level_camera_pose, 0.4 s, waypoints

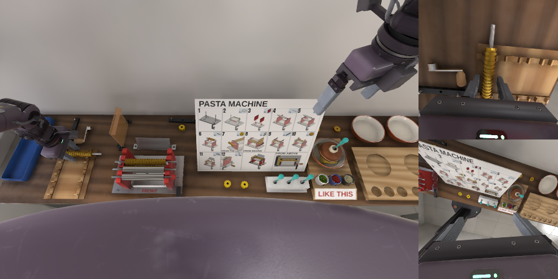R 278 330 258, 0 100 0, 94 0 34, 110. L -537 735 311, 0 100 0, 0 0 -100, 38. Base. Head 0 63. Camera 768, 0 89 45, 100 0 0
R569582315500600500594500534110 L366684328500600500500500400038 B500500500 E500500

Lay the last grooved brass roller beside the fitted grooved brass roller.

L366684328500600500500500400003
